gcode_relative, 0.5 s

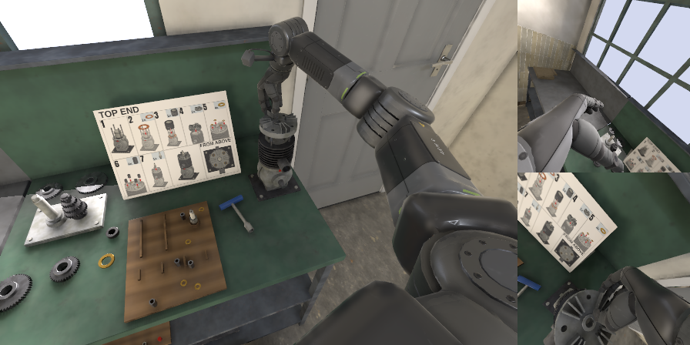R 575 -436 1073, -30 0 -95, 95 -8 -30, 28, tips 15 25 124, 21 68 126, 4 68 126, -12 59 122, -28 62 109. L 282 351 1432, 71 -55 -44, -63 -78 -3, 96, tips 15 12 123, 21 -106 124, 4 -106 125, -13 -107 122, -28 -104 102. Base. Head -34 45. Camera 59 -45 1473, 58 -39 -71, -55 -83 0

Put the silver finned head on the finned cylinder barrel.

T1 G91 G1 X-0.2 Y0.2 Z-11.9 A0.0 B0.0 C0.0 S13.0
